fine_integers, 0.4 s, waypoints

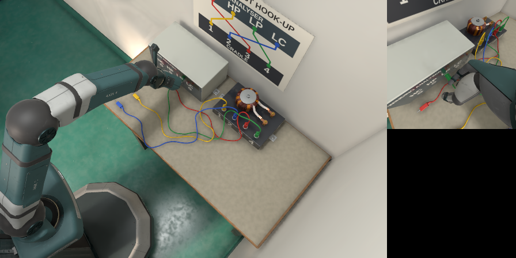R 638 221 98, 3 63 -78, 61 -63 -48, 13, tips 15 27 124, 16 66 125, 6 44 74. Camera 427 -319 1087, 18 30 -94, 84 -54 -2
63836,22107,9810,-23603,-7831,-3230,1299,1462,2695,12407,1560,6607,12507,610,4382,7374

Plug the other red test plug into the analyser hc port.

62788,25570,9401,-22505,-13432,-3613,1305,1453,2707,12414,1523,6666,12524,625,4390,7369
